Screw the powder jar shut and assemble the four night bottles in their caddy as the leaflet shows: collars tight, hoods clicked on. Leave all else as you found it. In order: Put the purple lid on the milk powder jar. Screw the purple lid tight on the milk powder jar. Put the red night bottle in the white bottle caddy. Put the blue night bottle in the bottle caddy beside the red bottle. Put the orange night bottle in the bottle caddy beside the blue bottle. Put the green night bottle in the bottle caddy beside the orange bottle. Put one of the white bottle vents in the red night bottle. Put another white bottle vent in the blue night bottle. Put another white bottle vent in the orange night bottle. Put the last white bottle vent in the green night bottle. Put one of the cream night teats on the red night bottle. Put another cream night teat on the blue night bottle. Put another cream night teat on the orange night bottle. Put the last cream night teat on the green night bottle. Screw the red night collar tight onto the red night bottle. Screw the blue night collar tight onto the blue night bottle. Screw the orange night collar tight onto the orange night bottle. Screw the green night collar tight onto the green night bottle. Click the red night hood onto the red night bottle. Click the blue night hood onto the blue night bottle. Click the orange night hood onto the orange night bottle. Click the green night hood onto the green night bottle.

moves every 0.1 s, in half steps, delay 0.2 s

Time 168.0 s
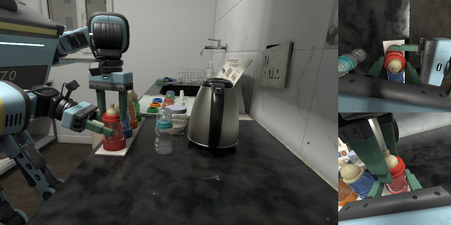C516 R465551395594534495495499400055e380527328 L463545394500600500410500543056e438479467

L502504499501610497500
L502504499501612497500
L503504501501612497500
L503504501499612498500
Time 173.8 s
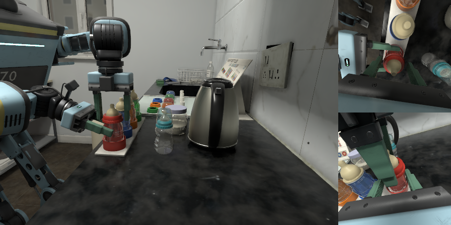C516 R465551395594534495495500400055e380527328 L463545394500600500600500503068e440486468

L500500500499392503500
L500500500499392503500
L500500500500396500500
L500500500500416500500
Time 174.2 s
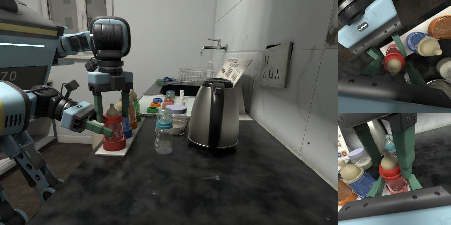C516 R465551395594534495495500400055e380527328 L463545394500600500565501576068e440485468

L500500500500440500500
L500500500500470500500
L500500500500492500500
hold
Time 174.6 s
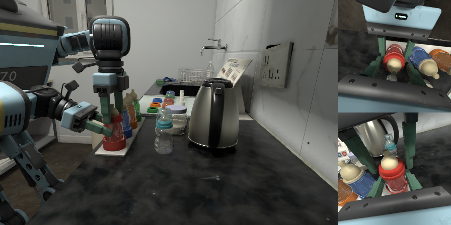C516 R465551395594534495495500400055e380527328 L463545394500600500515500599068e440484468

L500500500500500500478
hold
hold
hold
hold
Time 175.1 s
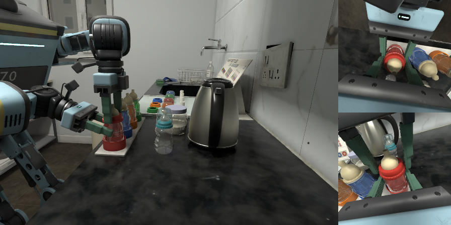C516 R465551395594534495495500400055e380527328 L463545394500600500513500599058e440484468

hold
L501502502500512500500
L501502502500526500500
L501502502502546499500
L501502502502564499500
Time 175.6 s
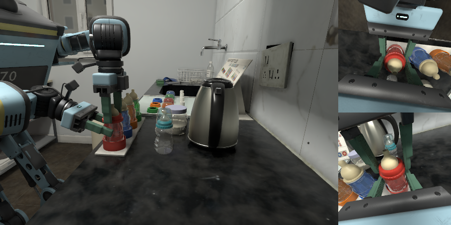C516 R465551395594534495495500400055e380527328 L463545394500600500520500598057e440484468

L501502502502584499500
L501502502502598499500
L501502502501604497500
L501502502501606497500
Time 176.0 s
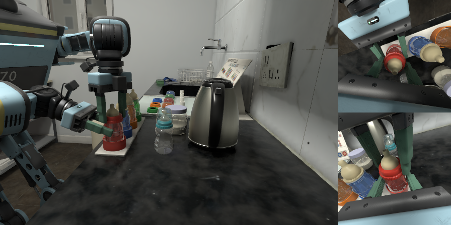C516 R465551395594534495495500400055e380527328 L463545394499600500567501575057e440485468

L501502504503606497500
L501502504503606497500
L503502503501606497500
L503502503501606497500
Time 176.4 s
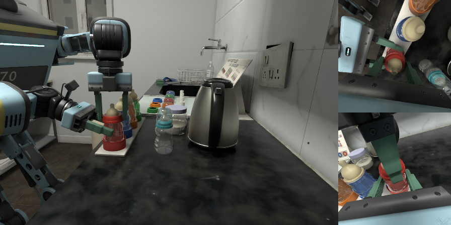C516 R465551395594533495495500400055e380528328 L463545394499600499600501505057e440486468

L503502503500606496500
L503502501500606496500
L504502500500606496500
L504502500500606496500
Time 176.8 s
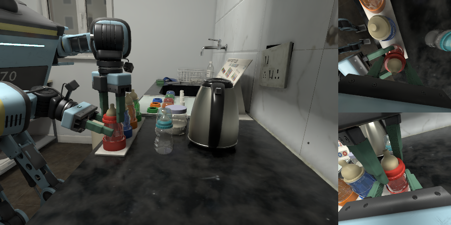C516 R465551395594533495495499400055e380528328 L462545394498600500574501432057e440488468

L504502500499604496500
L504500500499602496500
L504500500499592496500
L504500500497576499500
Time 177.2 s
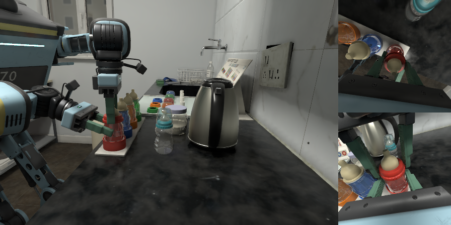C516 R465551395594534495495499400055e380527328 L462546394499600501504501400057e440488468

L503500501498554501500
L503500501497538499500
L503500501497532499500
L503500501498530501500
